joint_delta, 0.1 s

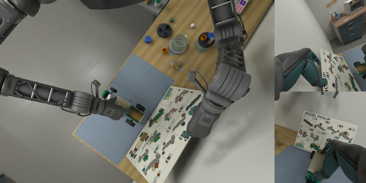R joints 71 66 -107 121 67 -25 27, 391 -140 181, -22 27 -94, 78 63 0, 44, tips 15 6 124, 15 86 126, 6 44 63, -10 42 56. L joints 44 17 -30 111 39 -99 12, 537 67 406, 0 0 -100, -82 57 0, 35, tips 15 -12 124, 15 -81 125, 7 -44 74, -10 -40 66. Torso joints 581. Base. Camera 492 -100 1040, -16 5 -99, 28 96 1

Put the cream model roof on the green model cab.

R494494500497484498506485t502529496i502472496m500500500r500499500 L500500500500500500500501t500500500i500500500m500500499r500500500 B500500500
